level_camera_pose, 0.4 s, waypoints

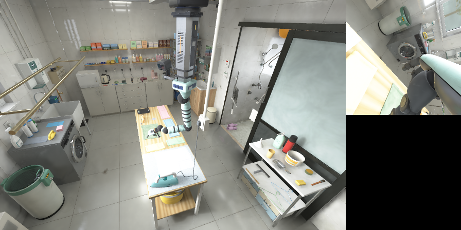R -264 1237 1408, -6 86 50, -99 0 -12, 72, tips 15 -12 123, 26 105 124, 5 44 74, -11 40 66, -27 37 60. Base. Camera 2216, 0 55 84, 100 0 0
R434809602494586550401500488072t500500500i500500500m500500500r500500500l500500500 B500500500

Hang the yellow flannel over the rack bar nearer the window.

R434809602494587550401500488072m500499500 B483517571
